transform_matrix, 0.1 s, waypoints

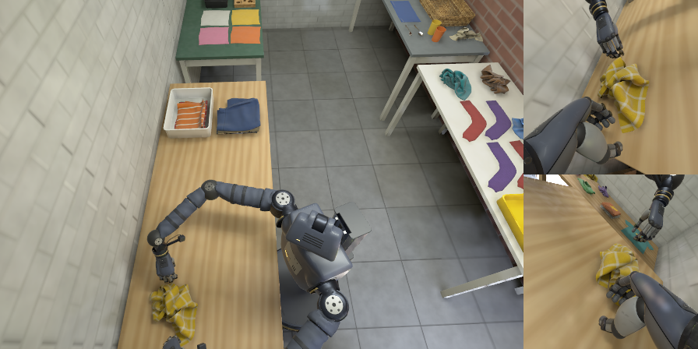R 628 -199 60, 0 -4 -100, 13 99 -4, 34, tips 15 22 125, 21 71 125, 4 71 125, -13 72 122, -28 74 110. L 665 122 87, -1 3 -100, -36 93 3, 35, tips 15 -22 125, 21 -72 125, 4 -72 126, -13 -72 122, -27 -74 110. Base. Camera 356 256 1423, -20 -49 -85, -93 38 -1
right matrix: -0.991 0.133 -0.001 0.628 0.133 0.990 -0.043 -0.199 -0.004 -0.043 -0.999 0.060; gripper: 0.034; thumb: 0.015 0.022 0.125; index: 0.021 0.071 0.125; middle: 0.004 0.071 0.125; ring: -0.013 0.072 0.122; little: -0.028 0.074 0.110
left matrix: -0.934 -0.357 -0.015 0.665 -0.357 0.933 0.031 0.122 0.002 0.035 -0.999 0.087; gripper: 0.035; thumb: 0.015 -0.022 0.125; index: 0.021 -0.072 0.125; middle: 0.004 -0.072 0.126; ring: -0.013 -0.072 0.122; little: -0.027 -0.074 0.110
base: 0.000 0.000 0.000

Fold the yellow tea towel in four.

right matrix: -0.997 0.079 0.000 0.623 0.079 0.996 -0.049 -0.193 -0.003 -0.048 -0.999 0.050; gripper: 0.035; thumb: 0.015 0.022 0.124; middle: 0.004 0.072 0.125; ring: -0.013 0.071 0.121
left matrix: -0.955 -0.297 -0.010 0.666 -0.297 0.954 0.044 0.129 -0.003 0.045 -0.999 0.076; middle: 0.004 -0.071 0.125
base: 0.000 0.000 -0.001
